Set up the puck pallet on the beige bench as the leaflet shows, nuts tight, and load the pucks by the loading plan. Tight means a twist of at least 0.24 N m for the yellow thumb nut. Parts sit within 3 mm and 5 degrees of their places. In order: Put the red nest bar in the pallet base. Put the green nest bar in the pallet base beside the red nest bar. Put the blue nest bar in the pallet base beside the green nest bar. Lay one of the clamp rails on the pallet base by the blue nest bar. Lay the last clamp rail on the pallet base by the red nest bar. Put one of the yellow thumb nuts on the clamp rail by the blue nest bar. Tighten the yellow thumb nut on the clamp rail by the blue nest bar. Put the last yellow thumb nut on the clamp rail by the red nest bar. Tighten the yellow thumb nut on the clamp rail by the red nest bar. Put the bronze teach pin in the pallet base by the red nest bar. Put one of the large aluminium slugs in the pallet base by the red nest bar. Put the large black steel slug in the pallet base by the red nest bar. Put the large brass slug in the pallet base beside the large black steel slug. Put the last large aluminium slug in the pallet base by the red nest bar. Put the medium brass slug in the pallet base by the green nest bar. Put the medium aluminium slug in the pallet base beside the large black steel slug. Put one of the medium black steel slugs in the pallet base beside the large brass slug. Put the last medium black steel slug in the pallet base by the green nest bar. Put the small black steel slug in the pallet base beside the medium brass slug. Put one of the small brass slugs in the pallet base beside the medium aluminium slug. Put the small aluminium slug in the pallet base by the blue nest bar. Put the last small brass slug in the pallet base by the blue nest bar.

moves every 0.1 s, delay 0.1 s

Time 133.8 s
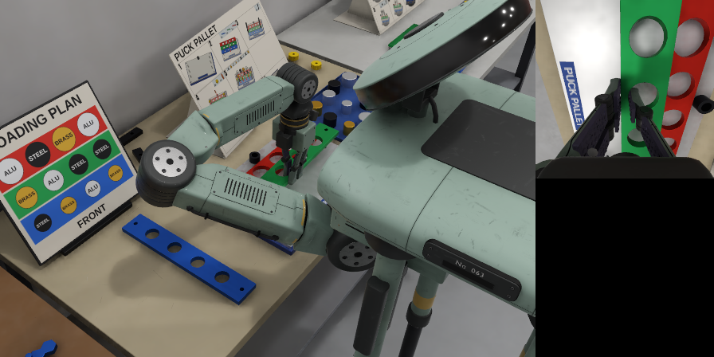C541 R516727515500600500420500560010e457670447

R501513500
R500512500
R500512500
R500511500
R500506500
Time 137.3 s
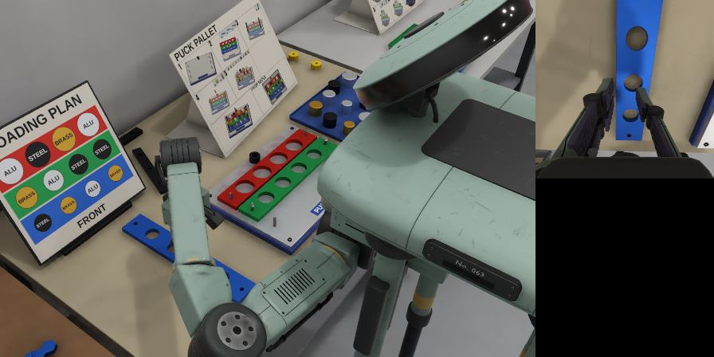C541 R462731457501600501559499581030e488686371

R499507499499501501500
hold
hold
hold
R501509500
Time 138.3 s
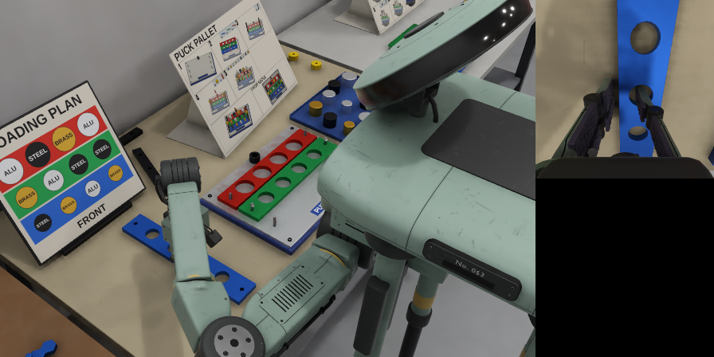C541 R462741456500600500560500580024e488691370

hold
hold
hold
hold
hold
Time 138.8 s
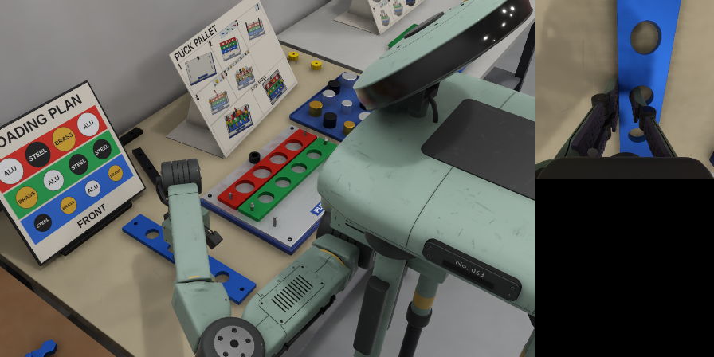C541 R462741456500600500560500580016e488691370

R500498500
R501490501
R502479502500499500500
R508468507501495500500
R517461514501490500500
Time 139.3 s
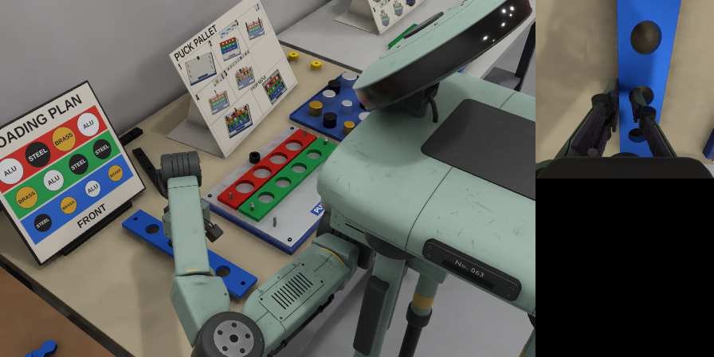C541 R464733458500600500557500582016e487686372

R527467522500485500500
R533476528500481500500e491465518
R536485530501479500500e492466520
R537490530501479500500e492468521
R537494530501479500500e486477527
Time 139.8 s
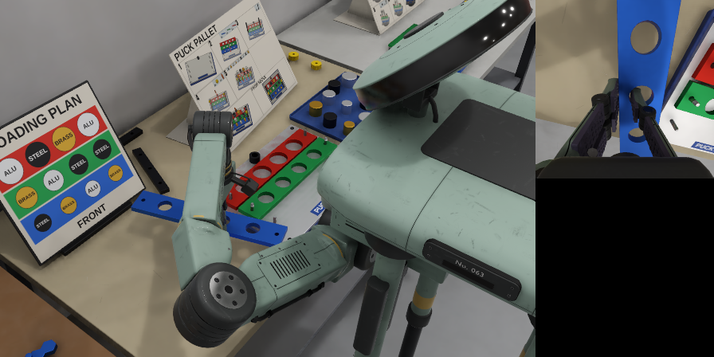C541 R481722472500600499525501597015e482668382

R538497531501479500500e479486532
R537499531501479500500e472496537
R536499530502480500500e468506543
R537499531502479500500e468506550
R537499531501479500500e474499554
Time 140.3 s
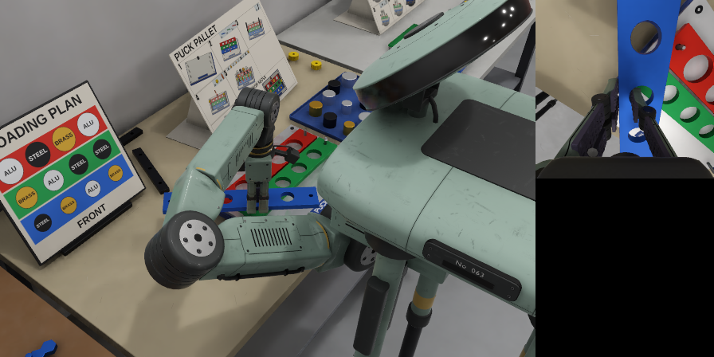C541 R501721488500600500484500599015e467665405

R537498530501480500500e478499558
R537498530501480500500e480504562
R537499531501479500500e484506568
R536499531501479500500e492502566
R536498530501480500500e498501564
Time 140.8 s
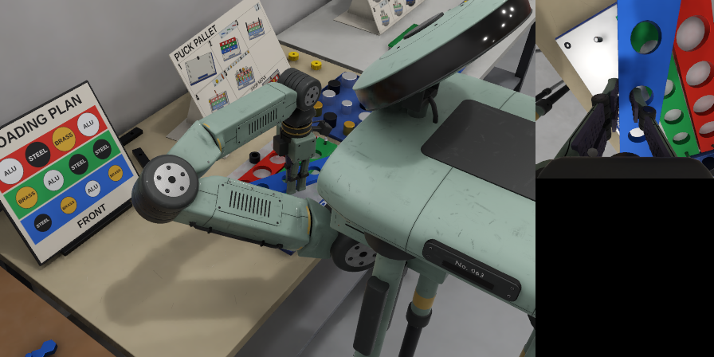C541 R521721505500600500446500584015e459664439

R536498529501480500500e503504565
R534499528501481500500e508502559
R530501525501483500500e510503550
R522503518501488500500e509502535
R514506511500493500500
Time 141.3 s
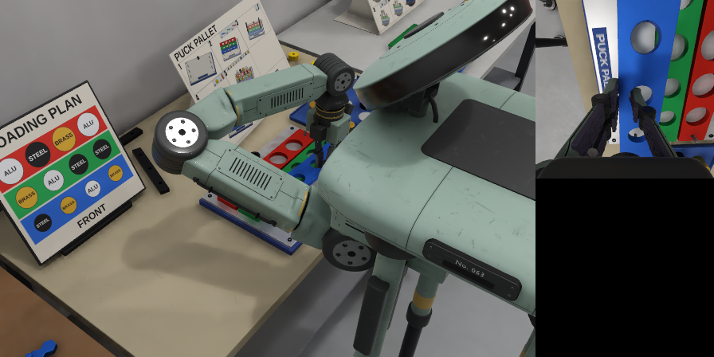C541 R537722518500600500422500562015e462666468

R506504505500496500500
hold
hold
hold
R500504500
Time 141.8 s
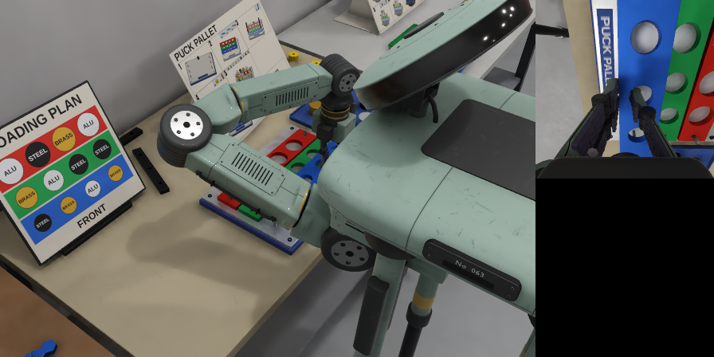C541 R539723520501600500420500560015e463666470

R500509500
R500512500
R500512500
R500512499
R500512500500500502500
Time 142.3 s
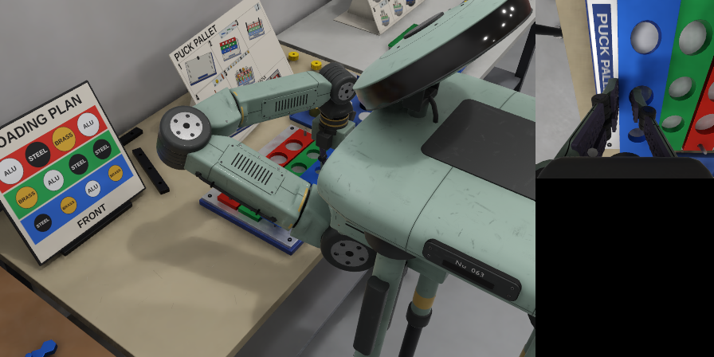C541 R539730520501600500420500560015e462668471

R500512500
R500510500
R500505500
hold
R500499500500500500500
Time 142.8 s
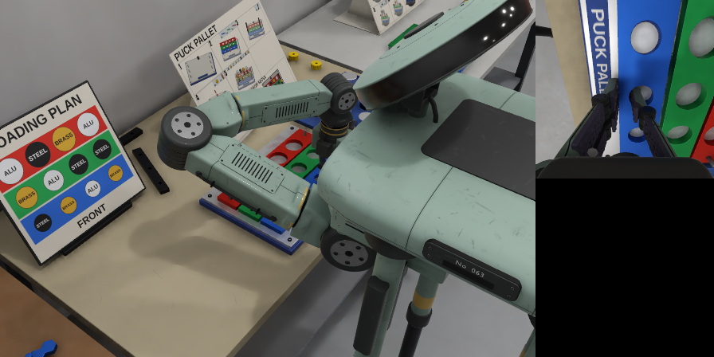C541 R539735520499600500420500560015e463669472

hold
R500501500500500499511
hold
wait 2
R500499500
R499491500
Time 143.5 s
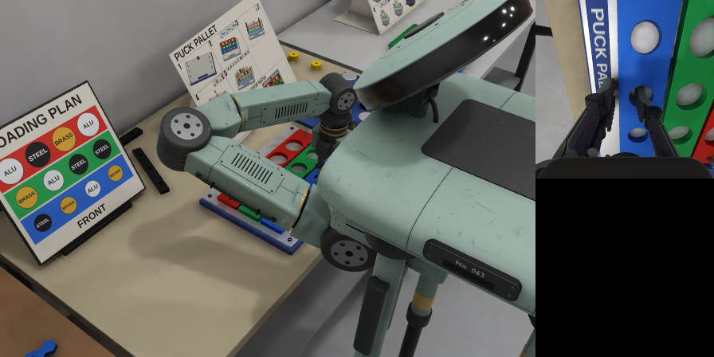C541 R539735520500600500420500560027e462669472

R496483500500499500512
R481484503500494500500
R464489506500489501500
R453495508500486500500
R449499508500484500500
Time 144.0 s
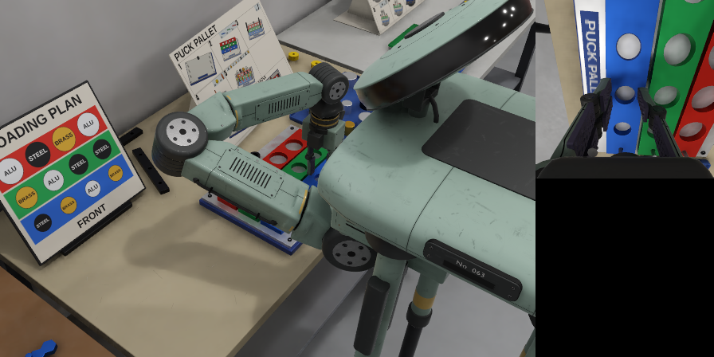C541 R528728522500600500414500550039e459669460

R449501508500484500500
R448500509500484501500
R447500509500484501500
R448500508500484501500
R448500509500484501500
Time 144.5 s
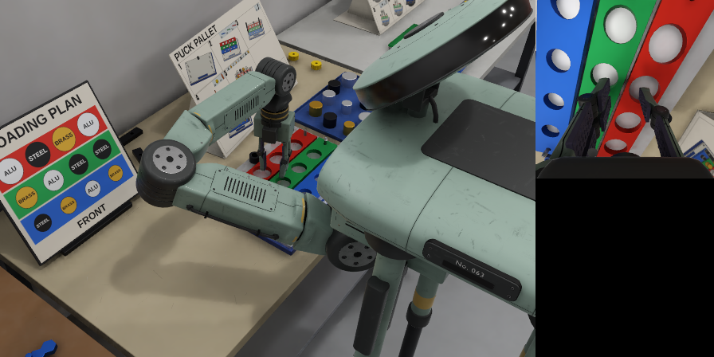C541 R500729526501600500402501522039e456671446

R448500509500484501500
R448500509500484501500
R447500509500484501500
R448500509501485501500e498506498
R448500509501484501500
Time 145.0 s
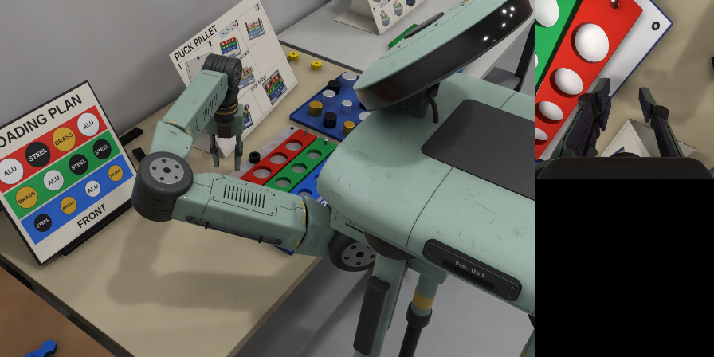C541 R472728531500600500400500492039e456673442

R449500509500484501500
R448500509500484501500
R448500509500484501500
R449500509500484501500
R453501509501486501500
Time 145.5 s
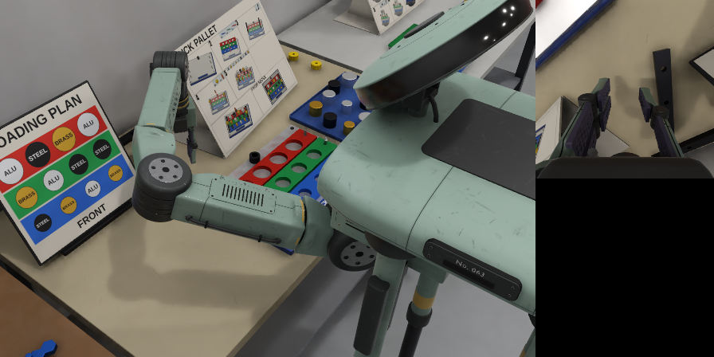C541 R443728535501600499407500463039e455675447

R459504508501488501500
R472508506500492501500
R486512504500495501500
R495509503
R499503501
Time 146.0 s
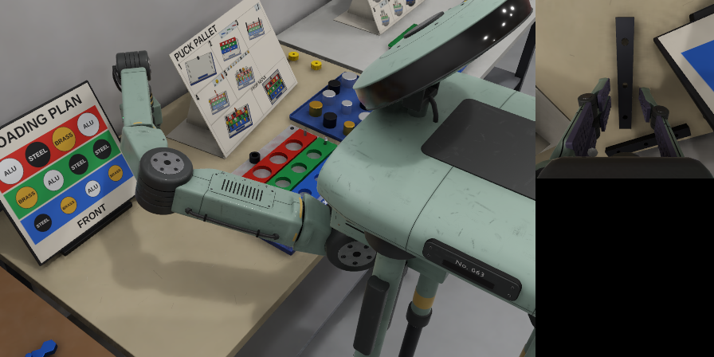C541 R428732538501600500415500448039e455678452

hold
hold
R501508499
R501517499
R501520499
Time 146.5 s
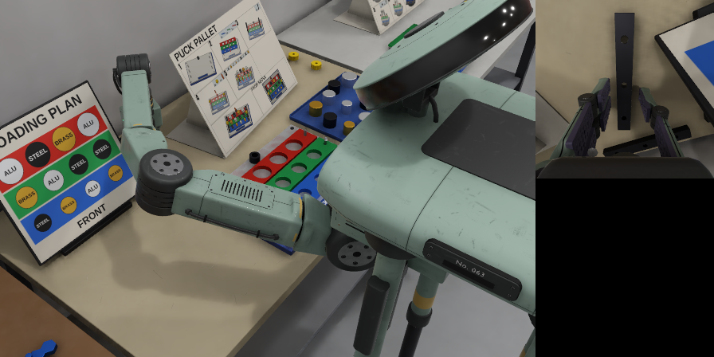C541 R428735537500600500415500448039e454679451

R501515500
R500508500
R500502500
hold
R500500500500500500462
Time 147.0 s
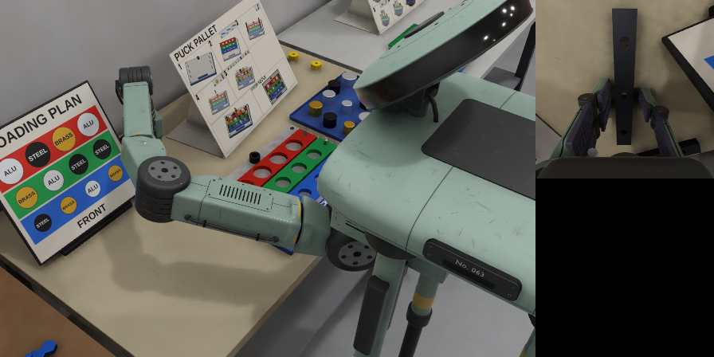C541 R428740537500600500415500448039e454681451

hold
hold
hold
hold
hold
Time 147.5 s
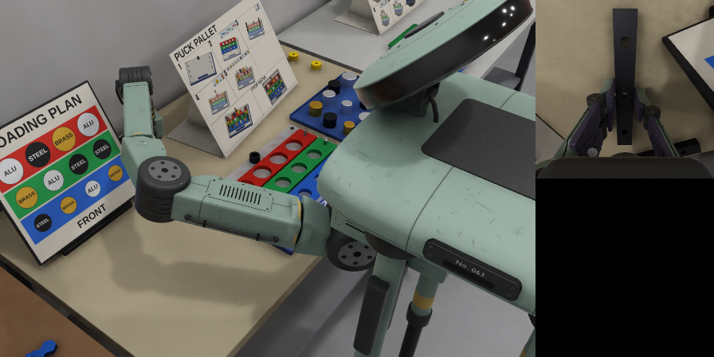C541 R428740537500600500415500448024e454681451

hold
hold
R500498500
R501490500
R503479498
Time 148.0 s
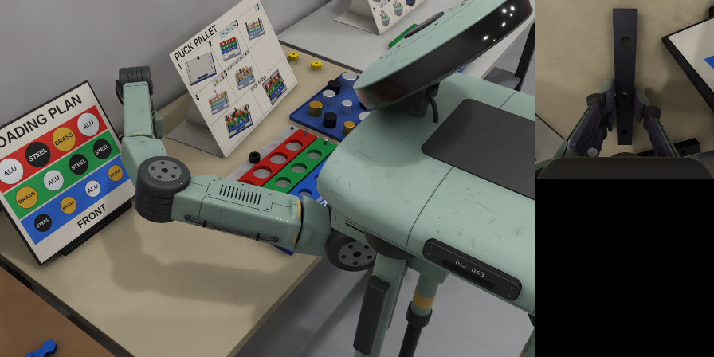C541 R428738537500600500415500448024e454681451

R511468493500499500500
R520463486500497500500
R531468479500494500500
R540477474500493500500
R544487471500493499500
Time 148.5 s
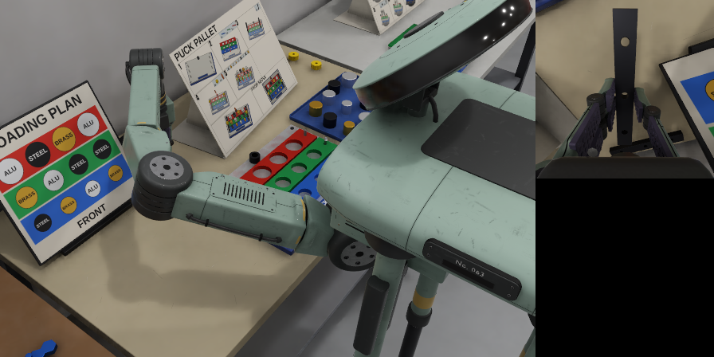C541 R441724529499600501419499442024e456671440

R546492470499492499500
R546496470499492499500
R546498470500492499500
R547499469500492499500e504505471
R546499470499492499500e501512476
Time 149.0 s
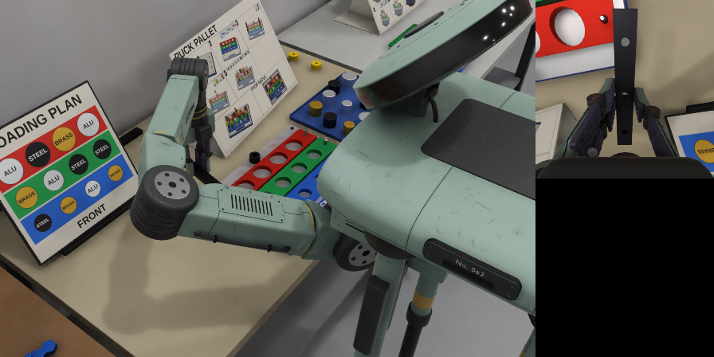C541 R466722513499600501428500431024e460667422

R545500470499492498500e504506478
R546500470500492499500
R543499472500493499500
R539500474499494499500
R528504482499495499500
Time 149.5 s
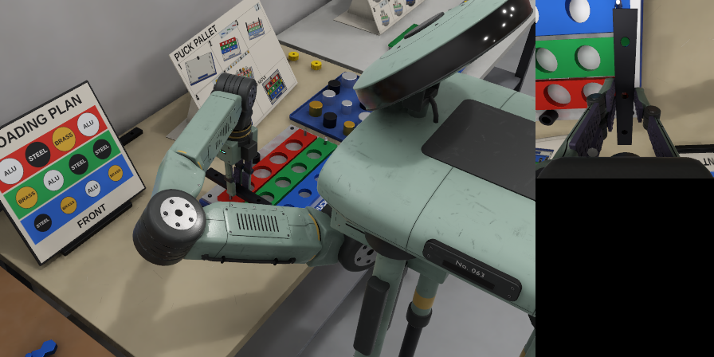C541 R489722497499600500438500422024e464666411

R517506489
R508504495500499499500
hold
hold
hold
R500504500
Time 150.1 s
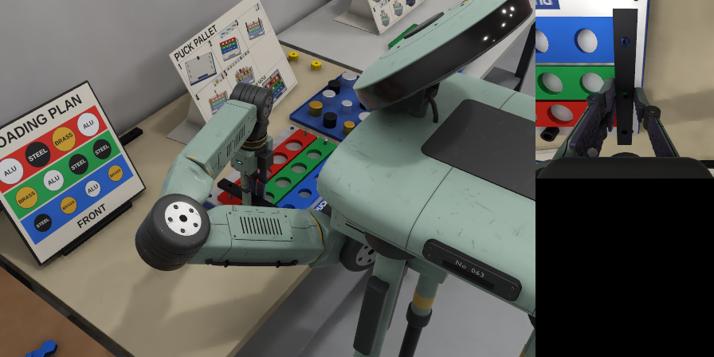C541 R494724495500600500440500420024e465665409

R501509500
R501510501
R500510500
R500510500
R500509500
